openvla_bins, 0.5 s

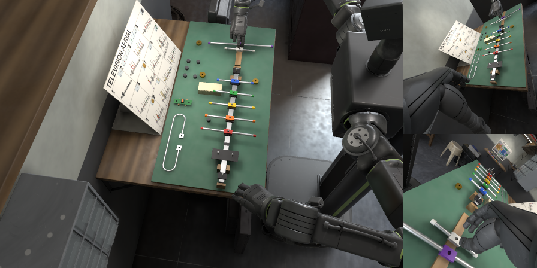R 163 -382 1431, 2 50 87, -16 86 -49, 17, tips 12 25 104, 20 54 106, 5 54 105, -9 34 56, -18 33 50. L 137 176 841, 3 50 87, 58 70 -42, 81, tips 13 10 103, 18 -89 104, 3 -90 105, -11 -90 102, -24 -88 86. Base. Camera 1122, -2 -50 -87

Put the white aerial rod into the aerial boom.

128 139 148 128 128 128 54 128 128 128 128 128 128 128 128 128 128 128 128 128 128 128 128 128 128 128 128 128 255 128 128 128 128 128 128 128 128 128 128 128 128 128 128 128 128 128 128
